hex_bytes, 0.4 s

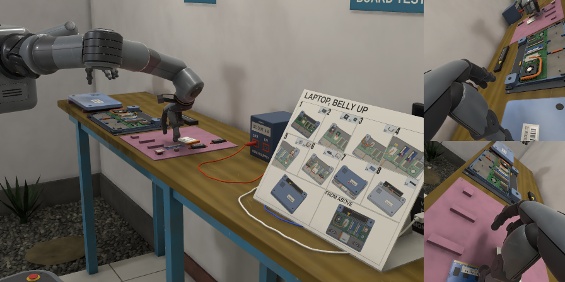R -133 460 1690, -5 100 7, -37 -8 93, 40, tips 17 8 119, 27 85 121, 6 44 75, -13 40 67. L -469 367 2239, 24 97 -11, -87 26 42, 96, tips 17 13 122, 29 -106 123, 6 -107 125, -18 -107 121. Base. Camera 490, 0 27 96, 100 0 0

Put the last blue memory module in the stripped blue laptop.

7D67178118847E17CABF880282D7F87FE7B97D78008007F28018007F2800800800800800800000800800800800800800800800800800800800800800800
